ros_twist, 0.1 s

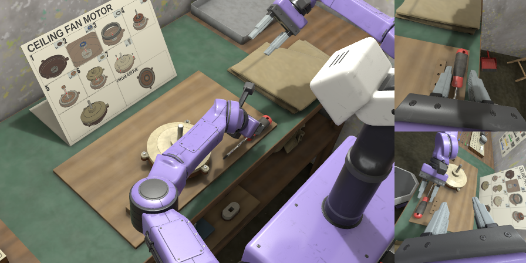R 494 -404 1086, 16 80 -57, 77 26 58, 50. L 417 -319 889, -1 -71 -70, -100 1 1, 36. Base. Camera -27 532 1924, 39 -53 -75, -74 -66 8

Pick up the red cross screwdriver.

right_twist: {linear: {x: 0.000, y: 0.000, z: 0.000}, angular: {x: 0.00, y: 0.00, z: 0.00}}
right_gripper: {position: 0.050}
left_twist: {linear: {x: 0.000, y: 0.000, z: 0.000}, angular: {x: 0.00, y: 0.00, z: 0.00}}
left_gripper: {position: 0.036}
cmd_vel: {linear: {x: 0.000, y: 0.000}, angular: {z: 0.00}}
